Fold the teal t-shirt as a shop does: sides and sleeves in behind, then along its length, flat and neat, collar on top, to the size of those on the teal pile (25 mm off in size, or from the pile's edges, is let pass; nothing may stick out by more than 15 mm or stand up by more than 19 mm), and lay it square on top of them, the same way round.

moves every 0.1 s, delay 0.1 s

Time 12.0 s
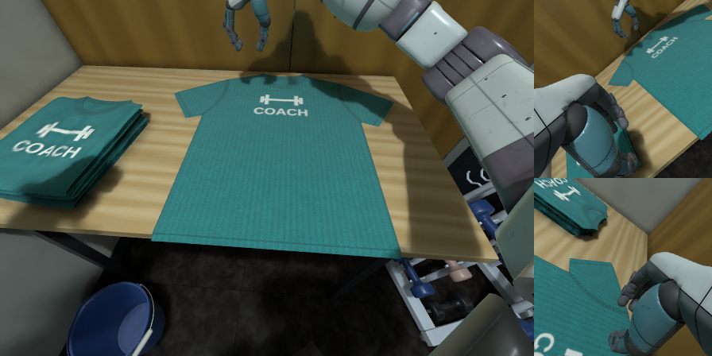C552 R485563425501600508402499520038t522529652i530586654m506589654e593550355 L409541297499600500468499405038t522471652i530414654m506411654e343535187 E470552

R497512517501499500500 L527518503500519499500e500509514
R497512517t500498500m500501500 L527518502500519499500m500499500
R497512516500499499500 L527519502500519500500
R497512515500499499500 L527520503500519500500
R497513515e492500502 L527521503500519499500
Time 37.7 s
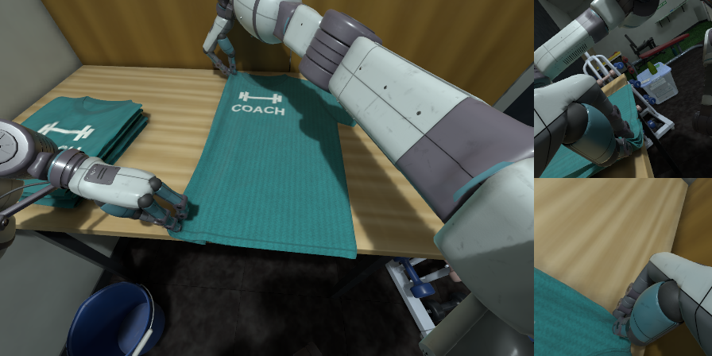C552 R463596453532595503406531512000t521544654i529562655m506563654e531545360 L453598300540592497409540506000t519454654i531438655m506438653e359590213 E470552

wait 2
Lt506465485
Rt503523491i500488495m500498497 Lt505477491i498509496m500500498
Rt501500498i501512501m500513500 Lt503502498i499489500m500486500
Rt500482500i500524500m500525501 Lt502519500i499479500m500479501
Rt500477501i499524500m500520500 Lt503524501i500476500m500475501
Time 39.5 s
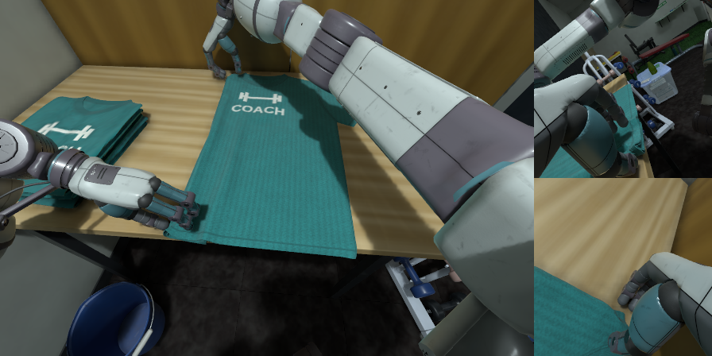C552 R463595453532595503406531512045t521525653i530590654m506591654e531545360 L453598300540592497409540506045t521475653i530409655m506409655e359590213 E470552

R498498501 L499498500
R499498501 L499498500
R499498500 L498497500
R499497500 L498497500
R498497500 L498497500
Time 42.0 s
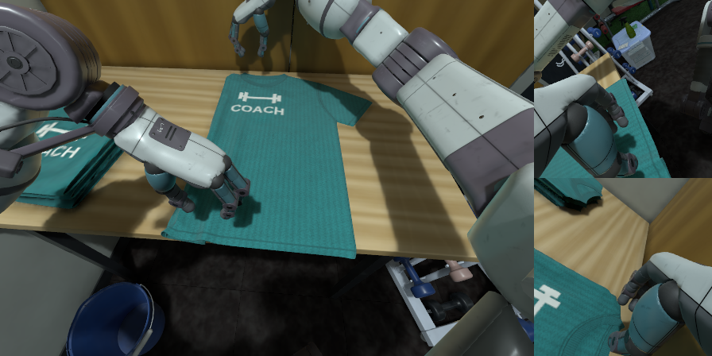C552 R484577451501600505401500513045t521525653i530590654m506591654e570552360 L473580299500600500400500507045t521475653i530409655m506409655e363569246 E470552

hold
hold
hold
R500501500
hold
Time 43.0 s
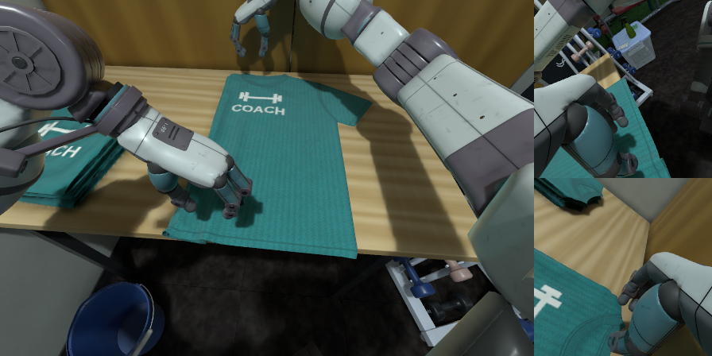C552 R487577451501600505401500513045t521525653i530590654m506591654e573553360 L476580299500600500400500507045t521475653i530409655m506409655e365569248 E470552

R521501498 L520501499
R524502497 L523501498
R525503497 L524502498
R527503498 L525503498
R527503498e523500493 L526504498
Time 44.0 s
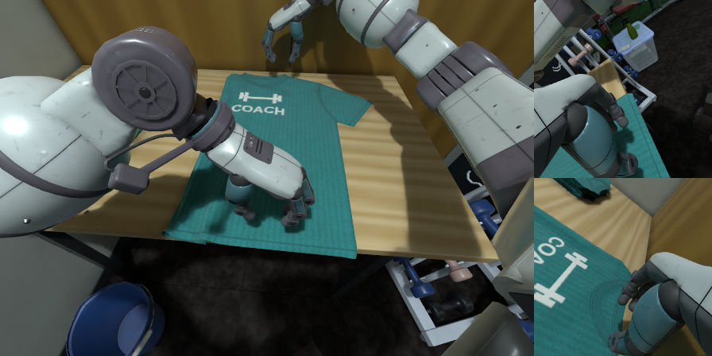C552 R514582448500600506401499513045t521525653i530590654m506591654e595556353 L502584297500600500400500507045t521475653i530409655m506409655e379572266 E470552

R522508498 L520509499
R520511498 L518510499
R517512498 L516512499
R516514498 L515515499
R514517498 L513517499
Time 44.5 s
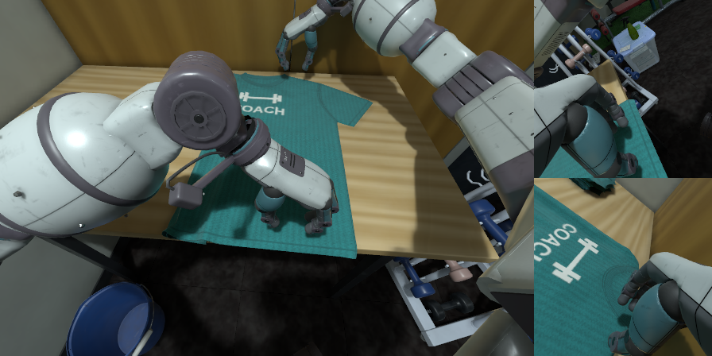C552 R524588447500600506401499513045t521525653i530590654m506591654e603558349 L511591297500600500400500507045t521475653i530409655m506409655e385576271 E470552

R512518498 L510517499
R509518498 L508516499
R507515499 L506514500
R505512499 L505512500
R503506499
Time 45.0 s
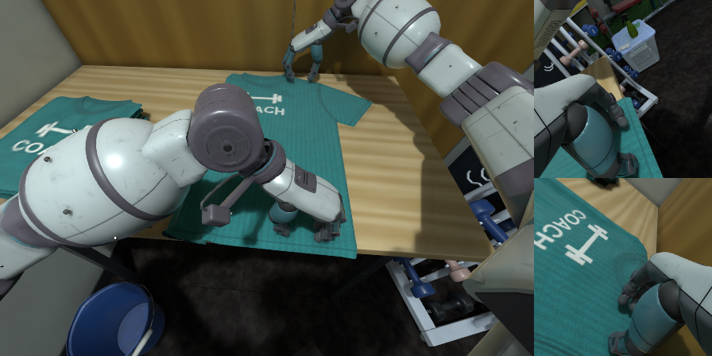C552 R529596446500600505401499513045t521525653i530590654m506591654e607562347 L516599296500600500400500507045t521475653i530409655m506409655e388581270 E470552

L501502499
hold
hold
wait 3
R499500500
hold
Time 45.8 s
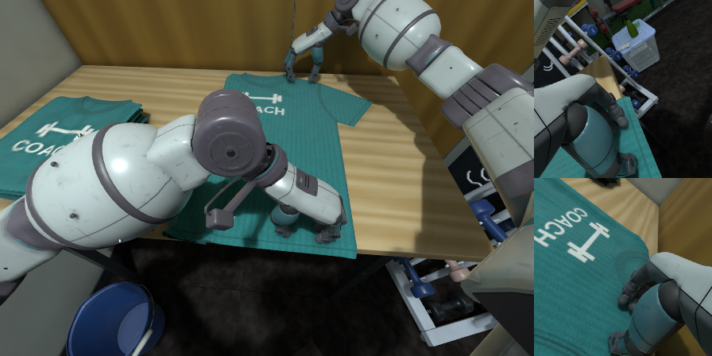C552 R530597446500600505401499513045t521525653i530590654m506591654e607562347 L516599296500600500400500507045t521475653i530409655m506409655e388582270 E470552

hold
hold
L500501500
R500502500 L500502500
R500504500 L500503500
R500504501 L500503500
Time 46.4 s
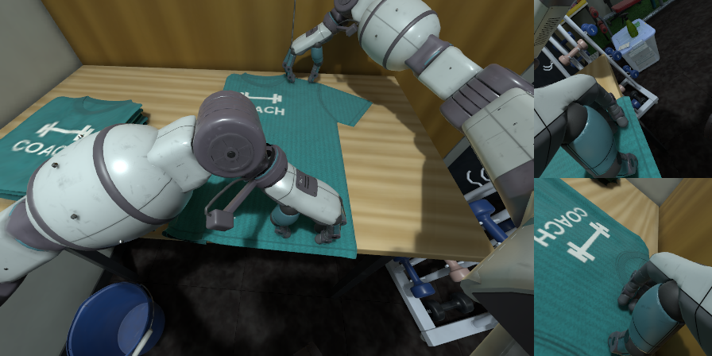C552 R529598446500600505401499513045t521525653i530590654m506591654e607562347 L516600296500600500400500507045t521475653i530409655m506409655e388582270 E470552

R500504501 L500503500
R500504500 L500503500
R500504500 L500503500
Rt500501500 L500503501499500500500
Ri500501501
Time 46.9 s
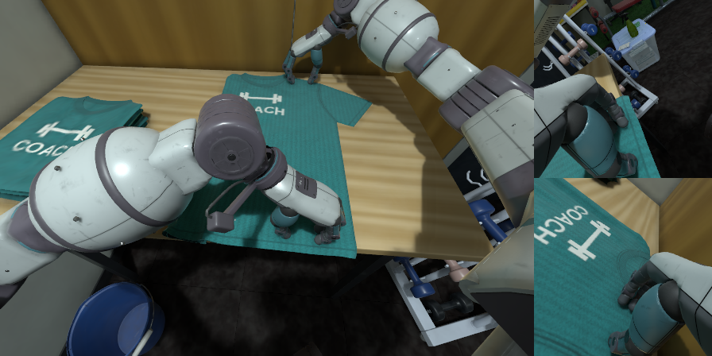C552 R529599446500600506401499513045t521525653i530590654m506591654e607563347 L516601296501600500400501507045t521475653i529410655m506409655e388583270 E470552

R500505501 Li501500499m500500499
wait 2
L500503501i500499500
hold
Lm500500501
Li500500501
Ri501502500
hold
Li500499500
Rt500502500i500499500m500499500 Lt500498500i500501500m500502500
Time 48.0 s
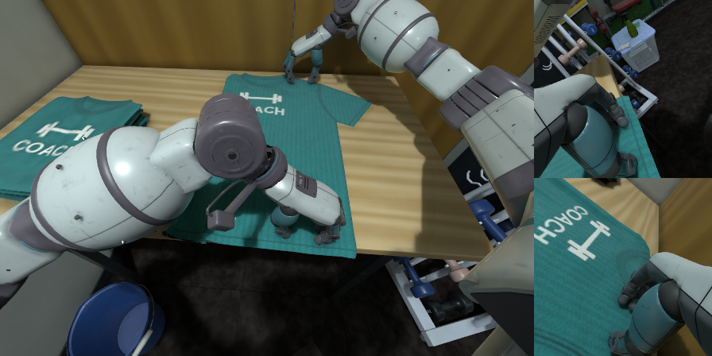C552 R529599446499600506401499513045t521525653i530590655m506591654e607563347 L516601296501600500400501507044t521475653i530410655m506410654e389583270 E470552

Rt500506500i500495500m500495500 Lt500495500i500505500m500505500
hold
R500505500t500505500i500495500m500495500 Lt500495500i500505500m500505500
Rt500505500i500495500m500495500 Lt500495500i500505500m500505500
Rt500505500i500495500m500495500 Lt500495500i500505500m500505500
R500505501t500505500i500495500m500495500 Lt500495500i500505500m500505500
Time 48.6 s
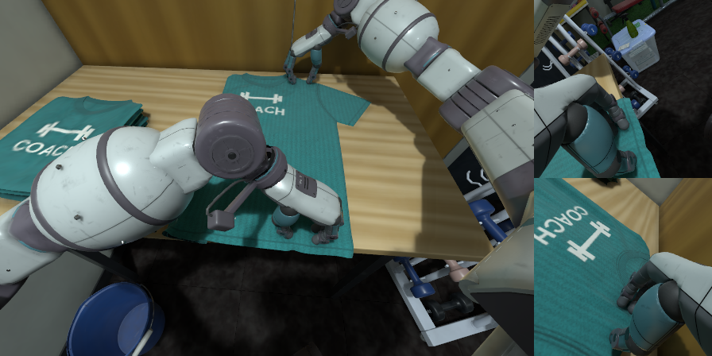C552 R529599446499600506401499513032t521531654i530584655m506583655e607563347 L516601296501600500400501507032t521470653i530417655m506417654e389583270 E470552

Rt500505500i500495500m500495500 Lt500495500i500506500m500505500
Rt500505500i500495500m500495500 Lt500495500i500506500m500505500
Rt500506500i500494500m500495500 Lt500494500i500506500m500505500
Rt500506500i500494500m500494500 Lt501494500i500506500m500505500
Rt500507500i500494500m500494500 Lt501494500i500506500m500505500
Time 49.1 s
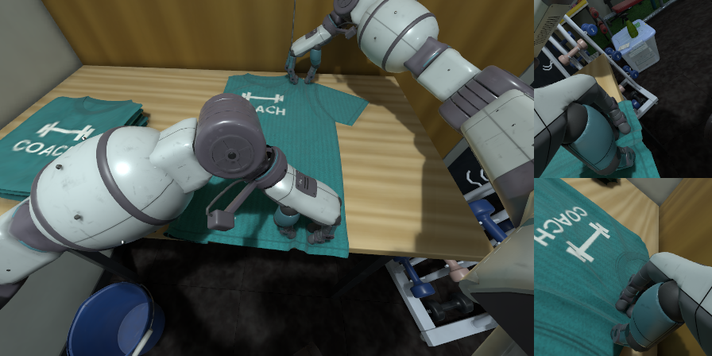C552 R529599446499600506401499513018t521538654i530577655m506576655e607563347 L516601296501600500400501507018t521464654i530425655m506424655e389583270 E470552

Rt500507500i500494500m500494500 Lt500493500i500506500m500505500
Rt500507499i500494499m500494499 Lt500493500i500507500m500505500
Rt500507499i500493499m500494499 Lt500492499i500507499m500506499
Rt500506500i500494500m500495500 Lt500492499i500508499m500506500
Rt500506500m500495500 Lt501496499i500507499m500505500
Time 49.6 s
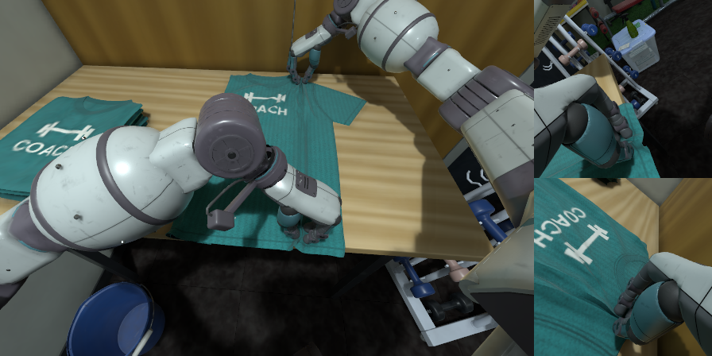C552 R529599446499600506401499513001t521546654i530568655m506567654e607563347 L516601296501600500400501507003t521456654i530434655m506432655e389583270 E470552

Rt500501499i500494500m500495500 Lt501498499i500502499m500506499
R501505501t501509498i500494499m500498499 L499503501t501492498i500506498m500503498
Rt502522493i499487495m500494497 Lt502479494i499512496m501506497
Rt503533487i499481491m501491495 Lt504467488i499519492m501509495
Rt504538484i498477489m501488494 L500504500t505463484i498523489m501511494
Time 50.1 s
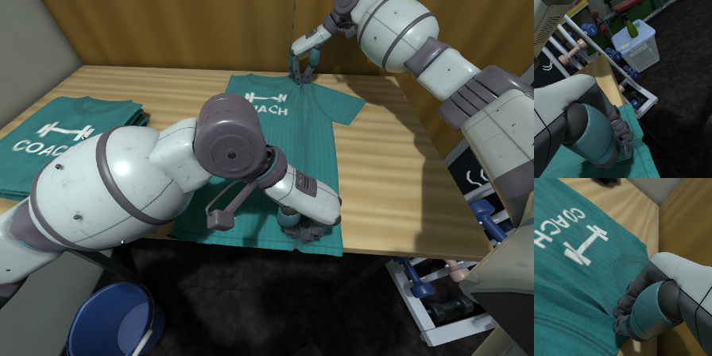C552 R529598446499600506401499513000t521548654i530565656m506565655e607563347 L516601296501600500400501507000t521456654i530437655m506435655e389583270 E470552

hold
Rt505529486i496482491 L500503501
hold
Lt504464485m501510495
Ri498479490
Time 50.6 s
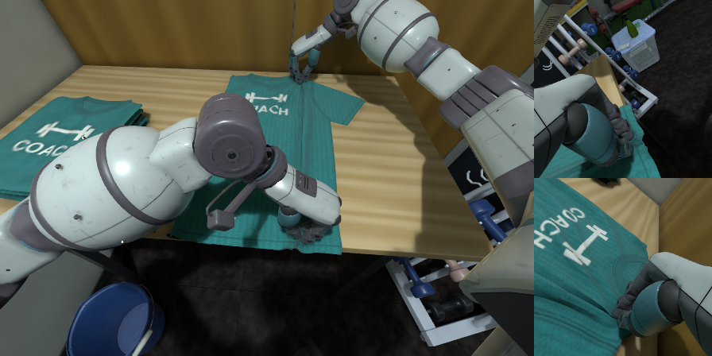C552 R529599446500600506401499513000t519556652i530563654m506562654e607563347 L516601296500600500400500507000t522455654i531436655m506437654e389583270 E470552

hold
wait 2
R498501500 L498499500
R496496501 L496495500
R494491501 L494491500
R493487501 L493487500
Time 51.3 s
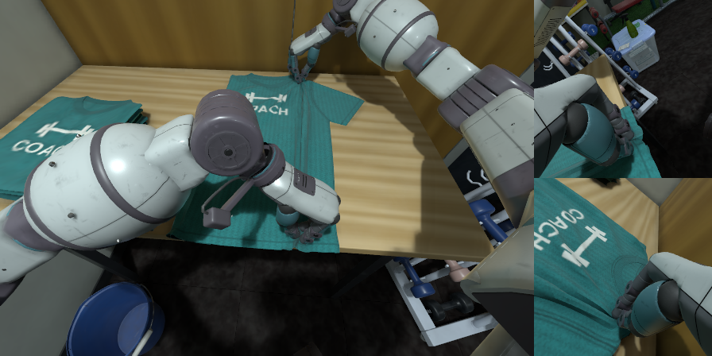C552 R528597446500600505401499513000t519557652i531563654m506562654e606562347 L515598296500600500400500507000t522454654i531436655m507438653e387581269 E470552

R492485500 L492485500
R490484501500499499500 L490484500
R489483502 L488484500500500501500m500508496
R487483501500500500500 L487483500
R486484501 L487484501
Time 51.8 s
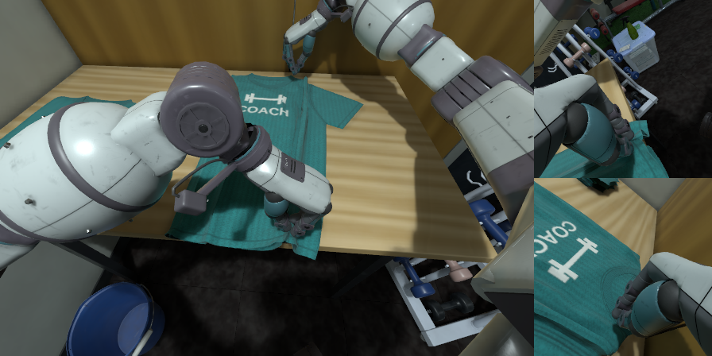C552 R522588447500600505401500512000t519557652i531563654m506562654e601559350 L509590296500600500400500507000t519450653i531436655m506442651e384576269 E470552

R486484502t503497501i498500500m500502500 L486484501t506469486i497525488
R486485502 L485485501
R485486502t503500500i499498499m500501500 L485486501
R485489501t503505498i500495498m500499500 L486489501500500500500i498526488
R487490501t502503498i500496498m500499500 L487490501
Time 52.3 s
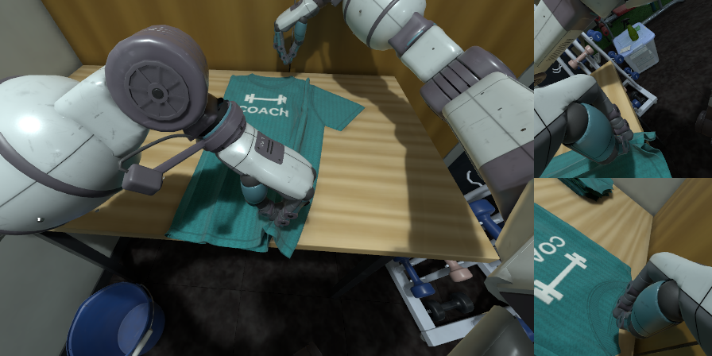C552 R515580447500600505401499512000t519555652i531564655m505563654e595557353 L501582297500600500400500507000t518449652i530436655m506441652e379572266 E470552

R489492501t502499499i500499499m500501500 L489492501
R492494501t501497500i500501500m499502501 L492494501
R496497501t501499500i500500501 L495497500
Rt501499500
Ri500499500
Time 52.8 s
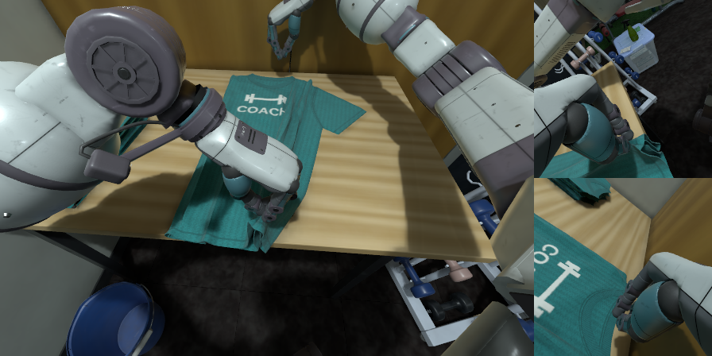C552 R511577448500600505401500512000t519553651i531565656m504565655e592556355 L497579297500600500400500507000t519449652i530436655m506441652e376570264 E470552

Ri500499499 L501500500
hold
R499500500m501500499
hold
hold
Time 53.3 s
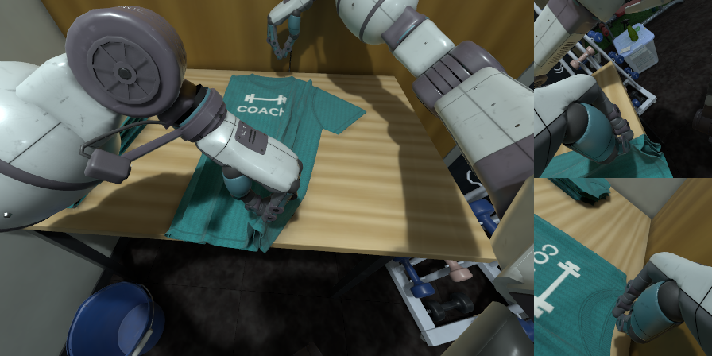C552 R511577448500600505401499512000t519552651i531565655m505565654e591556355 L497579297500600500400500507000t519449652i530436655m506441652e377570264 E470552

R505500499500501500500m500499500
R510500497t501495501i500505501m500505501e512498496
R515501496500502500500t501482502i501516502m499514501
R517501496500502500500t501473501i500523501m500518500
R518503495500502500500t501478500i499519500m501520499
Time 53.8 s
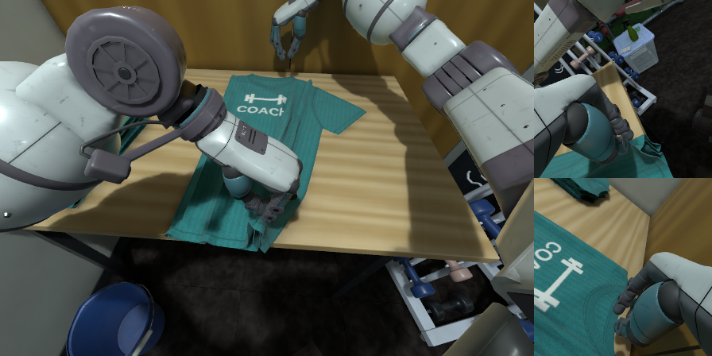C552 R516578446500600505401500515022t520536653i532580656m505578655e597555352 L497579297500600500400500507000t519449652i530436655m506441652e376570264 E470552

R519504495500503500500i499512499m501514500
R518506495500503500500i499505499
R518506495499503500500
R517508494499503500500t500500501
R515509495500503501500t501501501
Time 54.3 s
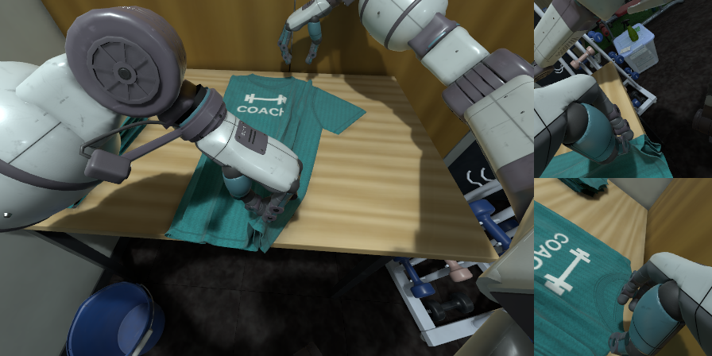C552 R526581443501600505402500520047t521524653i530591655m506591655e607557348 L497579297500600500400500507000t519449652i530436655m506441652e377570264 E470552

R512510495500503501500
R510510495500503500500
R507510496
R505511496500501500500
R504513496
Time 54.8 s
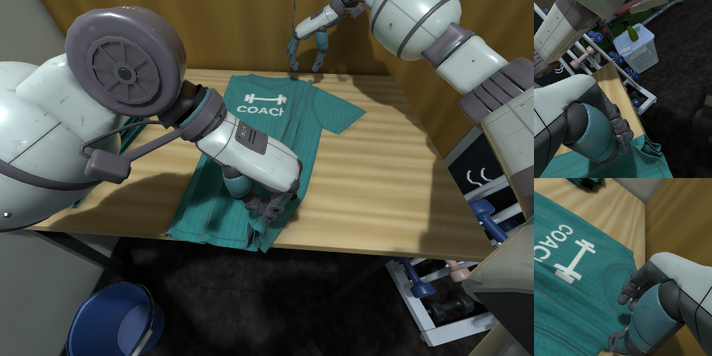C552 R531586441501600505403499524046t522525653i530592655m506591655e614559344 L497579297500600500400500507000t519449652i530436655m506441652e377570264 E470552

R504513498
R503511498
R501509498500500501500e505500497
R500505499
hold
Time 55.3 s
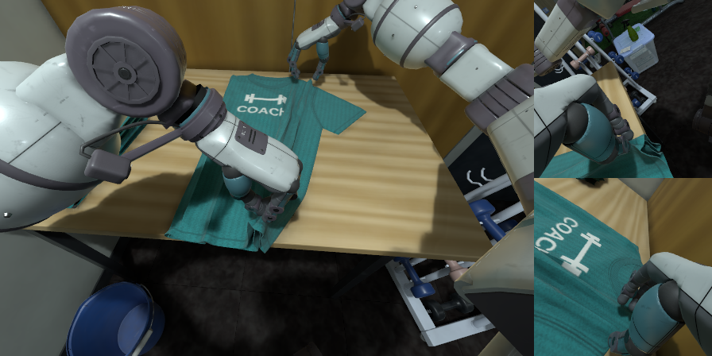C552 R532592440500600505403498525046t522525653i530592655m506591655e617560342 L497579297500600500400500507000t519449652i530436655m506441652e377570264 E470552

hold
R500503500
R500506500
R500509500
R500510500
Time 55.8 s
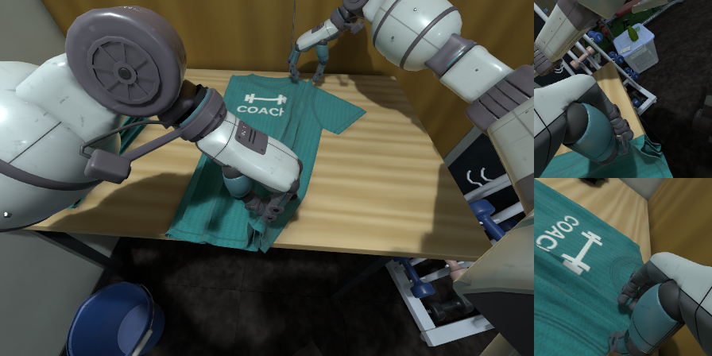C552 R532594440500600505403498525046t522525653i530592655m506591655e617560341 L497579297500600500400500507000t519449652i530436655m506441652e377570264 E470552

R500509500
R500507500
hold
R500501500
hold
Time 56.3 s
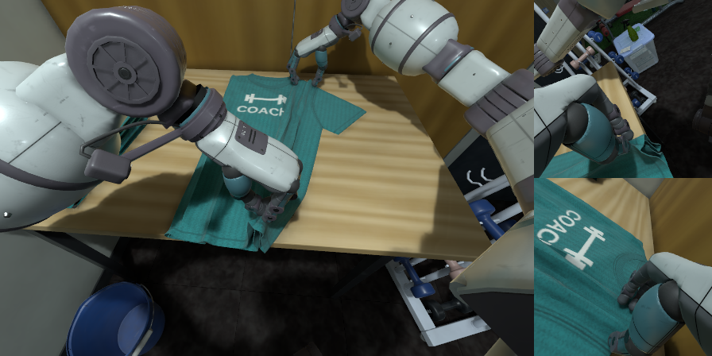C552 R532597440500600505403498525046t522525653i530592655m506591655e617562341 L497579297500600500400500507000t519449652i530436655m506441652e377570264 E470552

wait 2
R500502500
R500503500
R500504500
R500504500
R500504500
R500504501
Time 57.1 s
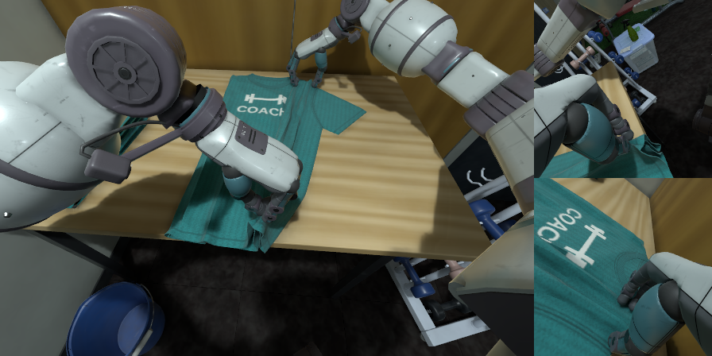C552 R532598440500600505403498525046t522525653i530591655m506591655e617562341 L497579297500600500400500507000t519449652i530436655m506441652e377570264 E470552

R500504501499499500500i499500499
hold
R500504500500500500500
R500505500
hold
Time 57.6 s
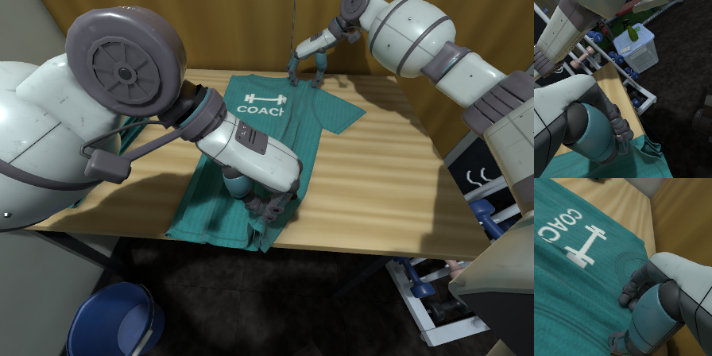C552 R532599440499600505403498524046t521525653i529591654m506591655e617562341 L497579297500600500400500507000t519449652i530436655m506441652e377570264 E470552

R500504501
Ri501500500m500500499
hold
R501504500
Rt499500500i500500501
Rt500501500m500500501
Rt500505500i500496500m500496501
R500504501500500499500i500494500
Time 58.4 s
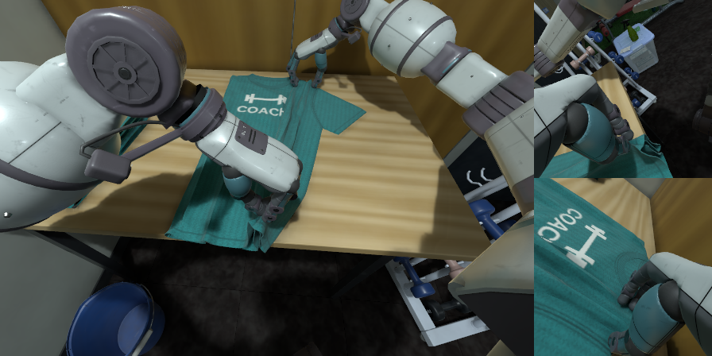C552 R532599440499600505403498524044t521526653i530591655m506590655e617562341 L497579297500600500400500507000t519449652i530436655m506441652e377570265 E470552

Rt500505500m500495500
Rt500504500i500495500m500494500
R501505500t500504500i500494500m500494500
Rt500504500i500494500m500494500
Rt500505500i500494500m500494500
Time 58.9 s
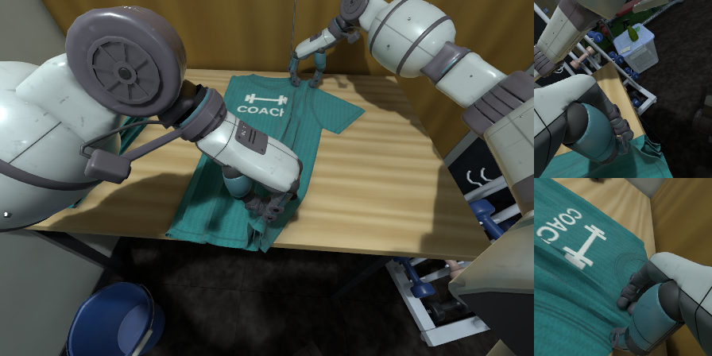C552 R532599440499600506403498524030t521532653i530583655m506581655e616562341 L497579297500600500400500507000t519449652i530436655m506441652e377570265 E470552

Rt500505500i500494500m500494500
Rt500505500i500493500m500494500
Rt500505500i500493500m500494500
Rt500505500i500493500m500494500
Rt500505499i500492499m500494499
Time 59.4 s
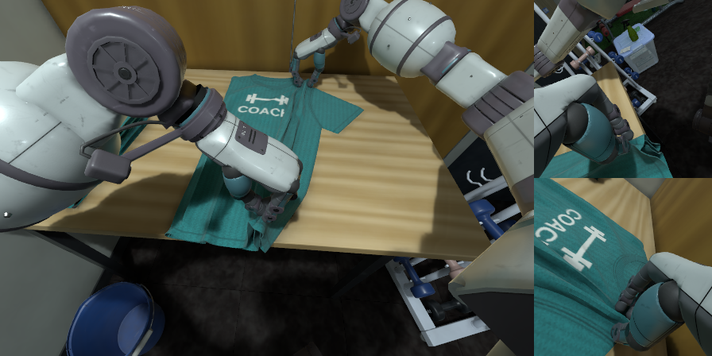C552 R532598440499600506403498524014t522539654i530575655m506572655e616562341 L497579297500600500400500507000t519449652i530436655m506441652e377570265 E470552

Rt500506499i500492499m500494499
Rt500505500i500499499m500494500
Rm500495500
Rt500505500m500494500
Rt500506499
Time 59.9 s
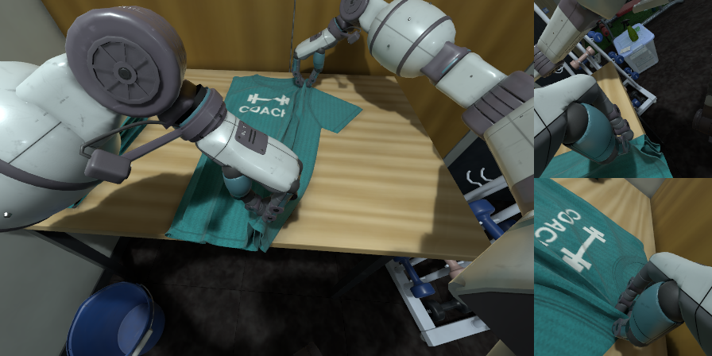C552 R532599440500600505403498524004t522544654i530571654m506565656e616562341 L497579297500600500400500507000t519449652i530436655m506441652e377570265 E470552

Rt500504499i500499500m500498499
Rt500510497i500494498m501495497
Rt501517495i500490497m501493496
Rt501519494i500489496m501492496
hold
hold
hold
hold
R501504500
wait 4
R499500502
R498495503499499500500
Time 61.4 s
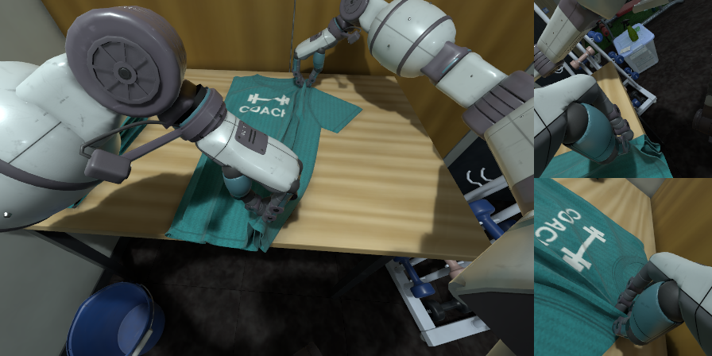C552 R532598440500600505403499524002t522545654i530570654m506565656e616562342 L497579297500600500400500507000t519449652i530436655m506441652e377570264 E470552

R496490503
R494485504500499500500
R492483504500498499500
R490484504500498499500
R488484504500498500500
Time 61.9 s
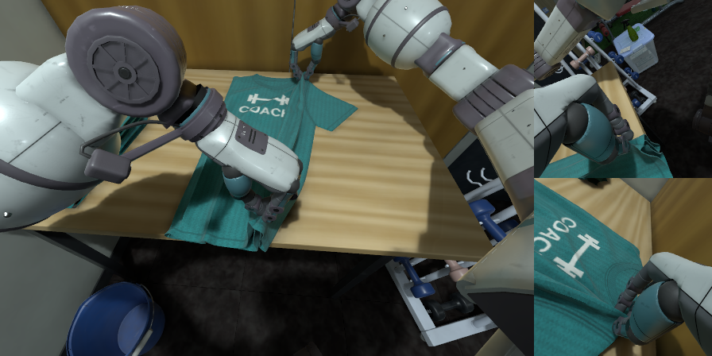C552 R528591442500600505402499521002t522545654i530570654m506565656e611561345 L497579297500600500400500507000t519449652i530436655m506441652e377570264 E470552

R487483504500498500500
R486483505500498500500
R485485505500498500500
R483486504500498500500
R483487503500498499500
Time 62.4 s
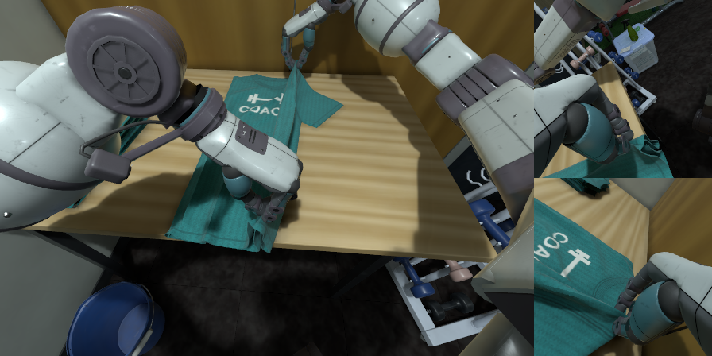C552 R520582445500600504402499517002t522545654i530570654m506565656e602558350 L497579297500600500400500507000t519449652i530436655m506441652e377570264 E470552

R484489503500498499500
R486490503
R488493502501499500500
R490494501
R495497501
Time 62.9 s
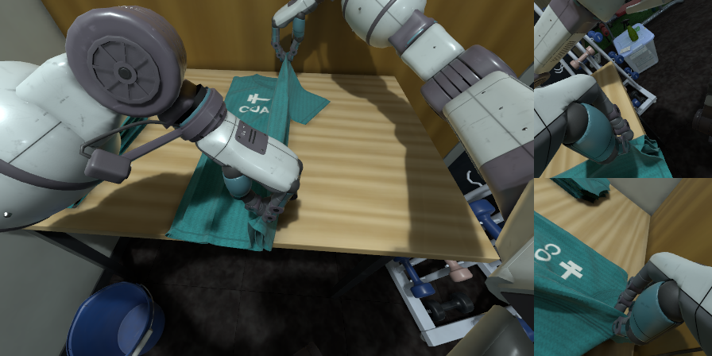C552 R514578446501600505401500515002t522545654i530570654m506565656e596557353 L497579297500600500400500507000t519449652i530436655m506441652e377570264 E470552

hold
hold
R500500500
hold
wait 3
R497497500 L497497500
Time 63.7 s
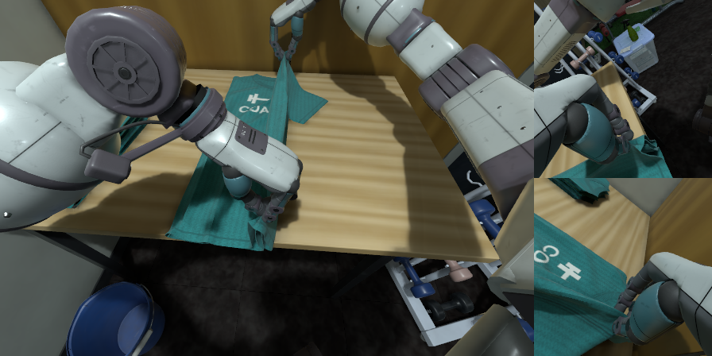C552 R513577446501600505401500515002t522545654i530570654m506565656e595556353 L497579297500600500400500507000t519449652i530436655m506441652e377570264 E470552

R494494501499499500500 L494494501
R491491501e493493503 L492492501
R490490501500500500500 L490491500
R489488501 L489489500e492490495
R488487501 L488487501
